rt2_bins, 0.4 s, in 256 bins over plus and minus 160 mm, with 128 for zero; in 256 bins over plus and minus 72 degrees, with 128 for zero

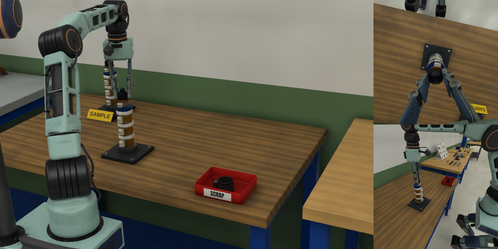R 548 161 239, 0 0 -100, -43 90 0, 33. Base. Camera -904 -821 818, 82 42 -38, 44 -90 -4

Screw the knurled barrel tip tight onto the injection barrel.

0 128 128 128 128 128 146 176 128 128 128
